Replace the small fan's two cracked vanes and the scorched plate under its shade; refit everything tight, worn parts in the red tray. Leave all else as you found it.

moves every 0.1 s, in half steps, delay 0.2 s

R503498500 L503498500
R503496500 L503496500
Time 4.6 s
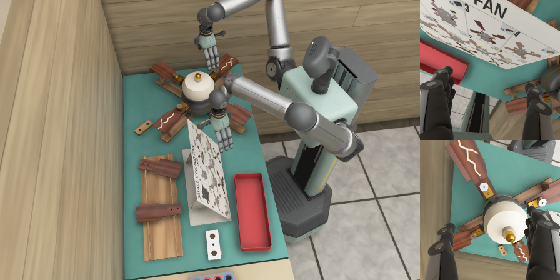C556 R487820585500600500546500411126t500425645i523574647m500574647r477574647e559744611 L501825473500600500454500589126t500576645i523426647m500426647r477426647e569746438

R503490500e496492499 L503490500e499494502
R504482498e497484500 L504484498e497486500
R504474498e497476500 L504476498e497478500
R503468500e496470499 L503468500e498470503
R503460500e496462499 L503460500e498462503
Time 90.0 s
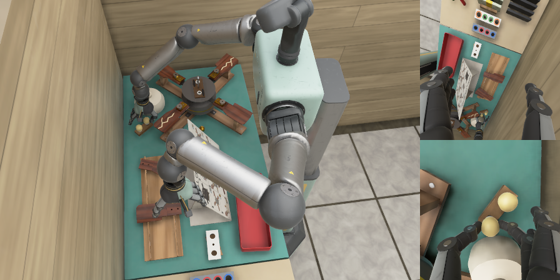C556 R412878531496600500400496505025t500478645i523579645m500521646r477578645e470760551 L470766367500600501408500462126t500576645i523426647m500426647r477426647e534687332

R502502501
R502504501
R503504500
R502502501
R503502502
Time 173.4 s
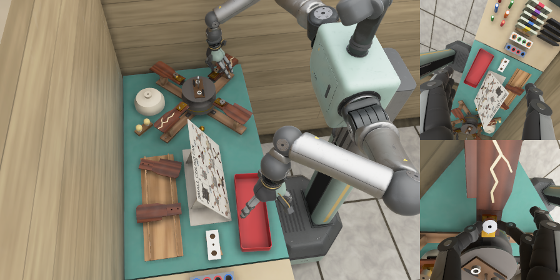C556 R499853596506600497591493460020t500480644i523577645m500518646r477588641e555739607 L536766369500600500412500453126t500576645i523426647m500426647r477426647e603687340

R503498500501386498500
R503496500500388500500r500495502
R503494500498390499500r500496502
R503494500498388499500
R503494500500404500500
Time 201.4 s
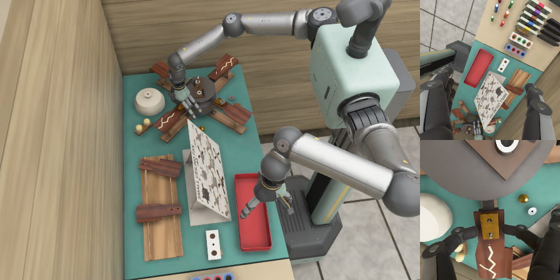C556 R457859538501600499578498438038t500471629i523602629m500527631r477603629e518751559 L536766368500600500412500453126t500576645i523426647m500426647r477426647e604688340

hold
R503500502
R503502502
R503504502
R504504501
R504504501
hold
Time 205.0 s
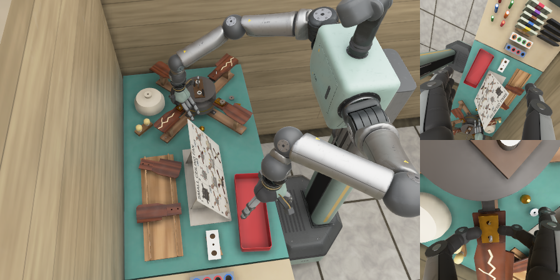C556 R456861538501600500579499439024t500477628i523589640m500520629r477587641e518752557 L536766368500600501412500453126t500576645i523426647m500426647r477426647e604688340

R503500502i500502499r500497502
R505496504
R505490504r500500499
R503482502
R503476502r500500499
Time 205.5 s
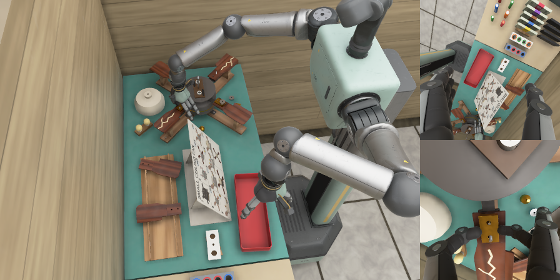C556 R457861538501600500579499439024t500477628i523588641m500519630r477583643e518752558 L536766368500600501412500453126t500576645i523426647m500426647r477426647e604688340

R504472501r500496502
R504472501r500494503
R506476502498502499500
R518482496498506499500
R537486487498512499500
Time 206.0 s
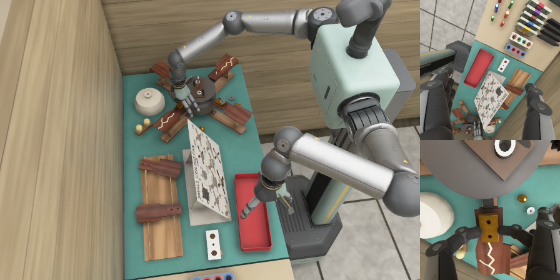C556 R457855538501600500579499439024t500477629i523589640m500519630r477580644e518749561 L536766368500600501412500453126t500576645i523426647m500426647r477426647e604688340

R560490479498518499500
R581496470498526499500
R596500458497532498500
R603500449495536496500
R604504442495538496500
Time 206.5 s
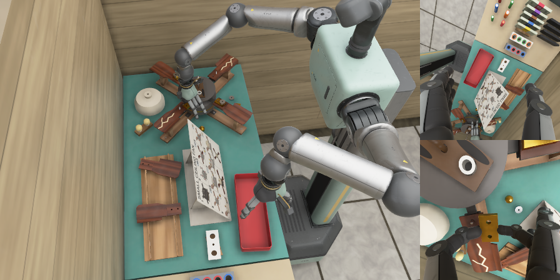C556 R471853533502600498567497426024t500477629i523589640m500519630r477578645e524749574 L536766368500600501412500453126t500576645i523426647m500426647r477426647e604688340

R600510436497538498500
R595524430496538499500e508528499
R588540425494538498500
R584562420494538498500
R576576422496536499500
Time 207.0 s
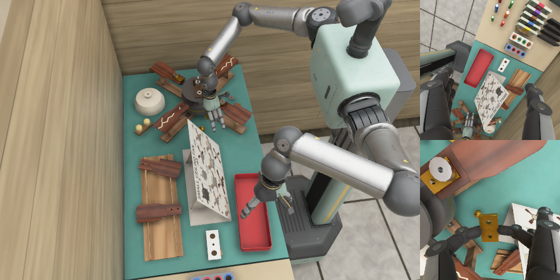C556 R497857516502600494538493408024t500477629i523589640m500519630r477578645e529756578 L536766368500600500412500453126t500576645i523426647m500426647r477426647e603688340

R565584431496530499500
R548586443496524499500
R530576465497514500500
R518564481497506500500
R506544495e503518482
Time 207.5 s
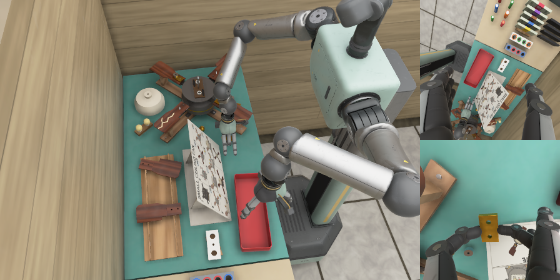C556 R513876498502599490512490401024t500477629i523589640m500519630r477578645e531771569 L536766368500600501412500453126t500576645i523426647m500426647r477426647e603688340

R503528500
R502510501
R502502501500502500500
R500498503
hold
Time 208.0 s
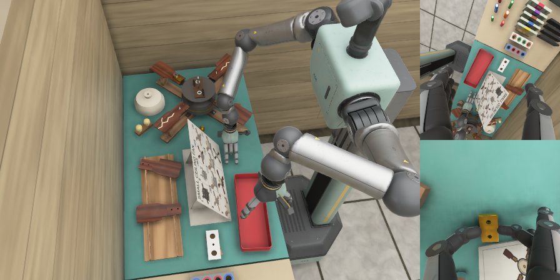C556 R515887495501599489509489401024t500477629i523589640m500519630r477578645e532776565 L536766368500600501412500453126t500576645i523426647m500426647r477426647e603688340

hold
hold
hold
R500498503
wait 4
R501500498500498497500
R501502498501498496500
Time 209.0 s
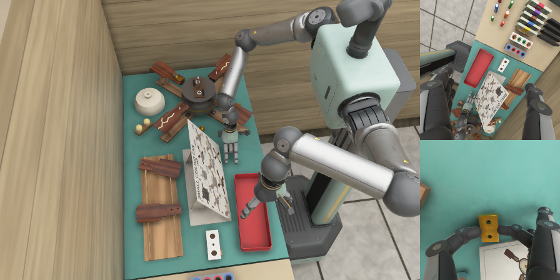C556 R515887496501599489508489401024t500477629i523589640m500519630r477578645e532776565 L536766368500600501412500453126t500576645i523426647m500426647r477426647e603688340

R500502500
R502502501
R503502500
R502502501
R502504501
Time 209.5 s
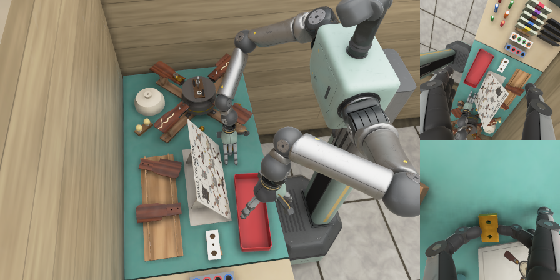C556 R515888495503599489509489401024t500477629i523589640m500519630r477578645e532777563 L536766368500600501412500453126t500576645i523426647m500426647r477426647e603688340

R502504501
R502506501
R502498501
hold
hold
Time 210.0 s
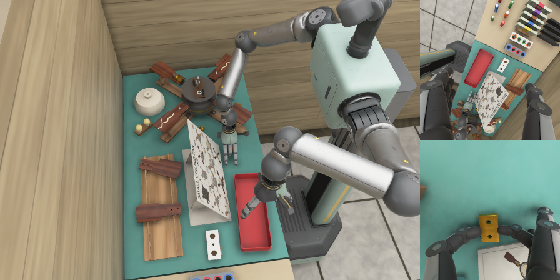C556 R515889495503599488508488401024t500477629i523589640m500519630r477579645e532777564 L536766368500600501412500453126t500576645i523426647m500426647r477426647e603688340

hold
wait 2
Rt500504498m500492497r500499500
Rt500501500m500498500r500499500
R502498501t500499500m500501500r500500501
Rr500500501
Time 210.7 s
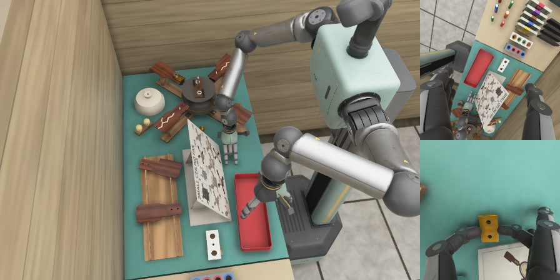C556 R515889495503599489509489401025t500477629i523589640m500519630r477578645e532777564 L536766368500600501412500453126t500576645i523426647m500426647r477426647e603688340

Rt500499499m500501499
Rt500498500r500501499
Rt500495500m500504500
Ri500506496m500506500r500509495
Ri500507495r500518488
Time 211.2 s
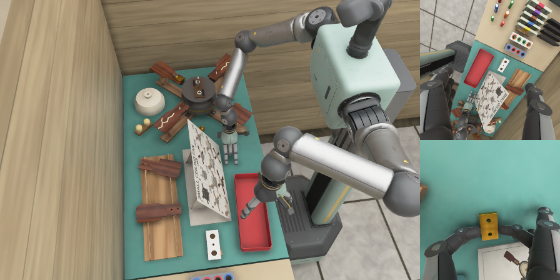C556 R515889495503599489509489401027t500476629i523589640m500521630r477579645e532777564 L536766368500600501412500453126t500576645i523426647m500426647r477426647e603688340

Rr500520487
Ri500506495r500513491
Ri500505496r500507494
Rr500503497
Ri500504497
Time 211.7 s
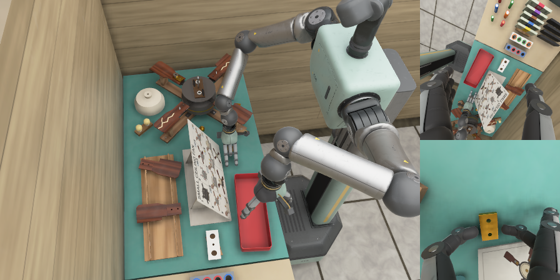C556 R515889495503599489509489401037t500471629i523596635m500526630r477600632e532777563 L536766368500600501412500453126t500576645i523426647m500426647r477426647e603688340

Ri500504496
Ri500504496
hold
R502496501
R502488501
R502474501
R503458502
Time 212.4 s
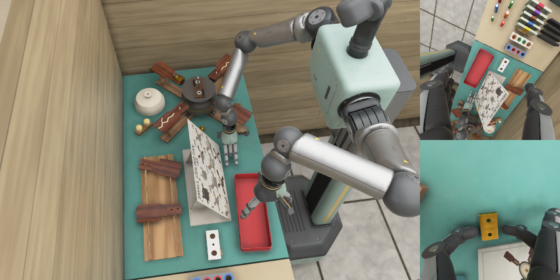C556 R515888495503599490509489401038t500471629i523599633m500526630r477602629e532777563 L536766368500600501412500453126t500576645i523426647m500426647r477426647e603688340

R502442504
R502424504
R500412503
R499410504500502500500
R496412512501508498500t500498500m500503500e488456521
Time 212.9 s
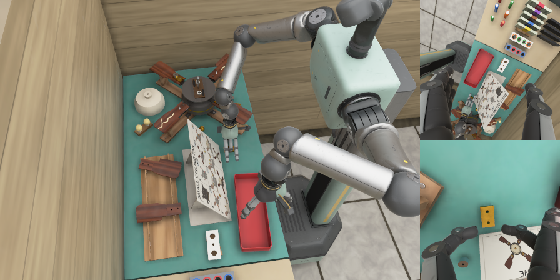C556 R515876495503599489509489401038t500471629i523599633m500526630r477602629e530771568 L536766368500600501412500453126t500576645i523426647m500426647r477426647e603688340

R487412528501518498500t500494502m500507502e492450529
R478416548503530500500t500493503m500508504e495436541
R467432570503542500500m500506504e507438549
R457448587504554501500t500497502e514438552
R452466598504562501500e523448554
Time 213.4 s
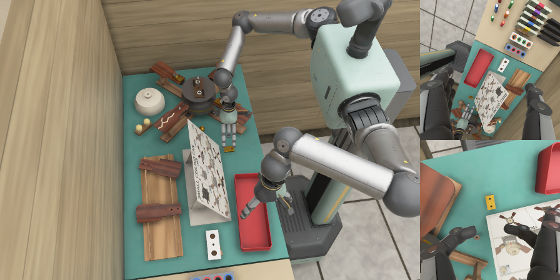C556 R512852501502599490495490401047t500467630i523599633m500532632r477602629e528758576 L536766368500600501412500453126t500576645i523426647m500426647r477426647e603688340

R448482603504564498500e529468548
R446492606504566498500e529484538
R447498605506566499500t500499500e527490531
R447502605506566499500e523490526
R448504603504566498500
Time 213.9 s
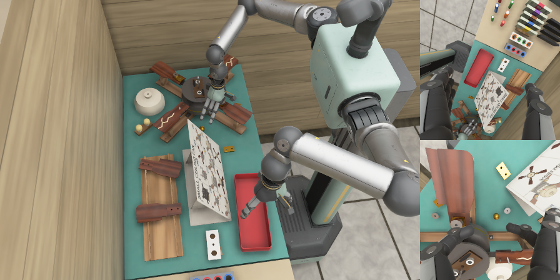C556 R496844530498600495438494422053t500464632i523599633m500535634r477602629e537746592 L536766368500600501412500453126t500576645i523426647m500426647r477426647e603688340

R445506604504566498500
R451506595504560498500
R458504583504552498500
R469502564502540497500
R480500542501526498500
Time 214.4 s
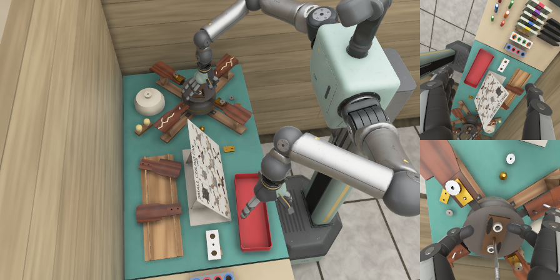C556 R482845557499600499404499470054t500463633i523599633m500535634r477602629e539746595 L536766369500600500412500453126t500576645i523426647m500426647r477426647e604688340

R491500523502516501500
R499500509
hold
hold
hold
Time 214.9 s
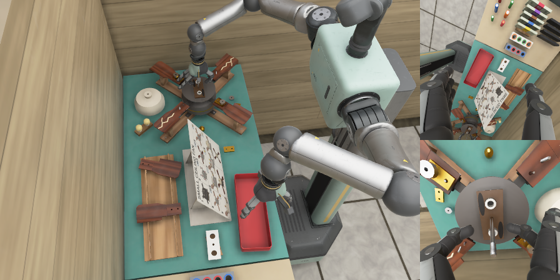C556 R478846565500600500401500488054t500463633i523599633m500535634r477602629e539746594 L536766369500600500412500453126t500576645i523426647m500426647r477426647e604688340

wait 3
R502498497
hold
R503498500
hold
hold
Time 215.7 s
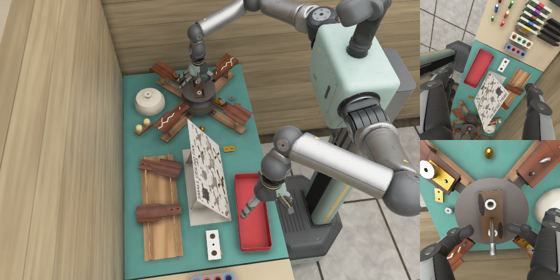C556 R478846565500600500401500488054t500463633i523599633m500535634r477602629e539746594 L536766369500600500412500453126t500576645i523426647m500426647r477426647e603688340

R499508502
R495522504
R498528503
R499528502
R502524501
R503516500
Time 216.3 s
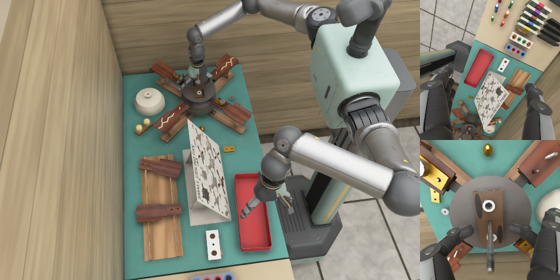C556 R477851566500600500401500488054t500463633i523599633m500535634r477602629e538748593 L536766369500600500412500453126t500576645i523426647m500426647r477426647e603688340

R503506500
hold
hold
hold
hold
R501500498
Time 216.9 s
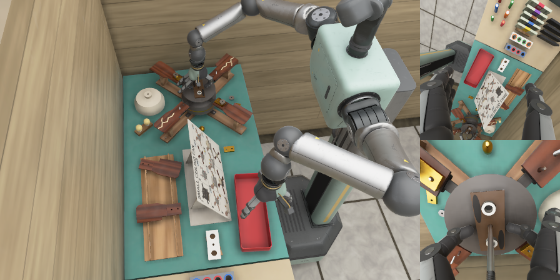C556 R477854566500600500401500488054t500463633i523599633m500535634r477602629e538750592 L536766369500600500412500453126t500576645i523426647m500426647r477426647e604688340

R501502498498500499500
R501504498
R502504501
hold
R503502500
R503504500
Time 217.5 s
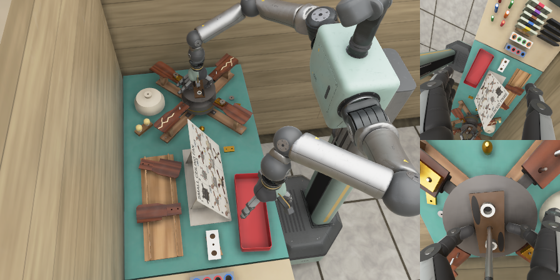C556 R477855566501600499401501488054t500463633i523599633m500535634r477602629e537750591 L536766369500600500412500453126t500576645i523426647m500426647r477426647e604688340

R503498500
hold
hold
hold
hold
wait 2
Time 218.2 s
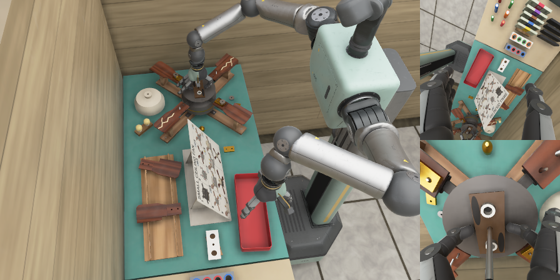C556 R477855565500600499401500488054t500463632i523599633m500535634r477602629e537751591 L536766369500600500412500453126t500576645i523426647m500426647r477426647e603688340

R502502501
R502506501
R503508500t500504496m500496496
Rt500508497m500493497
R502504501t500511497m500490497
Rt500506500m500496500
Rt500500501i500503497m500496498r500499501
Ri500501499m500495498r500497503
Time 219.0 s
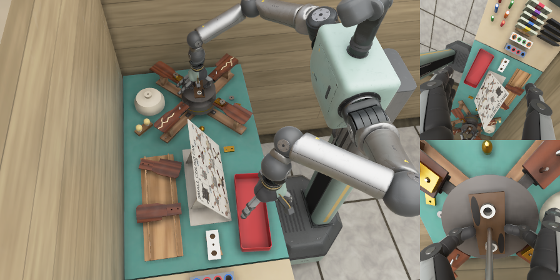C556 R477856565500600499401500488045t500468630i523599633m500531631r477602629e537751591 L536766368500600500412500453126t500576645i523426647m500426647r477426647e603688340

Rr500496504
Rt500501499i500501500m500494498r500494505
Rt500502498i500501499m500495499r500496503
R504504501
Ri500498501r500498501
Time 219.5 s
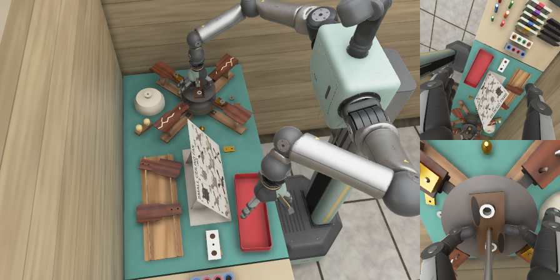C556 R476856565500600499401500488044t500467630i523597634m500529630r477596634e537751591 L536766368500600500412500453126t500576645i523426647m500426647r477426647e603688340

hold
Rt500503499i500496503m500496499r500498501
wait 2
R503502502
R503498502
R503494500
R503490500
R502488501t500504498i500499501m500495499r500499501
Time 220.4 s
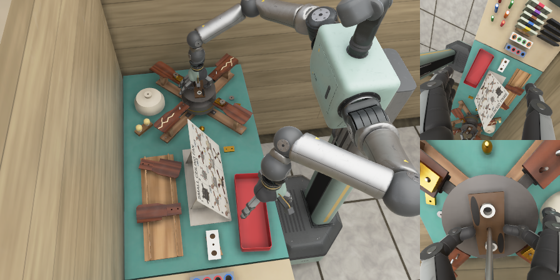C556 R477856565500600499401500488044t500467629i523593636m500529630r477593636e537751591 L536766368500600500412500453126t500576645i523426647m500426647r477426647e603688340

R503488502t500505498i500498501m500494498r500498502
R503488500i500497502m500493498r500497503
R503488500502500501500t500506498i500497502m500491497r500496503
R503490500i500496502m500490497
R503492500t500507498i500496502
